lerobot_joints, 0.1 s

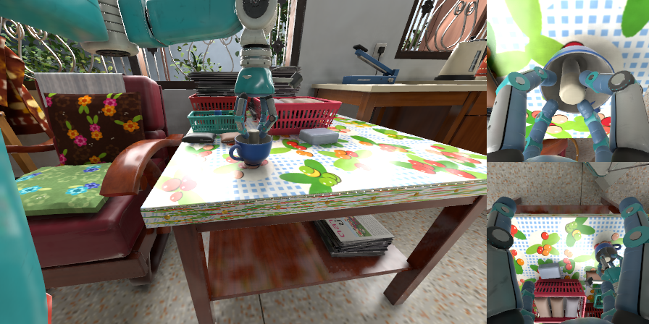R joints 135 34 -77 82 124 -98 -11, 419 5 328, 0 0 -100, 0 100 0, 126, tips 0 -73 123, 72 0 123, 0 72 123, -72 0 123. L joints 76 68 -57 114 89 -94 152, 459 263 76, -2 1 -100, -1 -100 -1, 38, tips 0 26 123, 25 0 123, 0 -25 123, -25 0 123. Torso joints 184. Camera 154 56 179, 71 55 -45, 61 -79 0
{"right_j1.pos": 134.7, "right_j2.pos": 34.3, "right_j3.pos": -77.5, "right_j4.pos": 81.8, "right_j5.pos": 124.1, "right_j6.pos": -97.7, "right_j7.pos": -10.6, "right_grip.pos": 100, "right_thumb_x.pos": 0.0, "right_thumb_y.pos": -72.5, "right_thumb_z.pos": 123.2, "right_index_x.pos": 72.4, "right_index_y.pos": 0.0, "right_index_z.pos": 123.3, "right_middle_x.pos": 0.0, "right_middle_y.pos": 72.4, "right_middle_z.pos": 123.3, "right_ring_x.pos": -72.4, "right_ring_y.pos": 0.0, "right_ring_z.pos": 123.3, "left_j1.pos": 76.2, "left_j2.pos": 67.5, "left_j3.pos": -56.7, "left_j4.pos": 114.0, "left_j5.pos": 88.9, "left_j6.pos": -94.1, "left_j7.pos": 151.8, "left_grip.pos": 30, "left_thumb_x.pos": 0.0, "left_thumb_y.pos": 25.7, "left_thumb_z.pos": 122.8, "left_index_x.pos": 25.0, "left_index_y.pos": 0.0, "left_index_z.pos": 122.7, "left_middle_x.pos": 0.0, "left_middle_y.pos": -25.4, "left_middle_z.pos": 123.2, "left_ring_x.pos": -25.3, "left_ring_y.pos": 0.0, "left_ring_z.pos": 122.9, "t1.pos": 183.8}

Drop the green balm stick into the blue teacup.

{"right_j1.pos": 134.7, "right_j2.pos": 34.4, "right_j3.pos": -77.5, "right_j4.pos": 81.8, "right_j5.pos": 124.1, "right_j6.pos": -97.7, "right_j7.pos": -10.5, "right_grip.pos": 100, "right_thumb_x.pos": 0.0, "right_thumb_y.pos": -72.5, "right_thumb_z.pos": 123.2, "right_index_x.pos": 72.3, "right_index_y.pos": 0.0, "right_index_z.pos": 123.3, "right_middle_x.pos": 0.0, "right_middle_y.pos": 72.3, "right_middle_z.pos": 123.3, "right_ring_x.pos": -72.3, "right_ring_y.pos": 0.0, "right_ring_z.pos": 123.3, "left_j1.pos": 77.1, "left_j2.pos": 67.7, "left_j3.pos": -56.1, "left_j4.pos": 114.1, "left_j5.pos": 89.9, "left_j6.pos": -95.1, "left_j7.pos": 152.0, "left_grip.pos": 40, "left_thumb_x.pos": 0.0, "left_thumb_y.pos": 34.7, "left_thumb_z.pos": 122.8, "left_index_x.pos": 34.0, "left_index_y.pos": 0.0, "left_index_z.pos": 122.7, "left_middle_x.pos": 0.0, "left_middle_y.pos": -34.4, "left_middle_z.pos": 123.1, "left_ring_x.pos": -34.3, "left_ring_y.pos": 0.0, "left_ring_z.pos": 122.9, "t1.pos": 183.8}
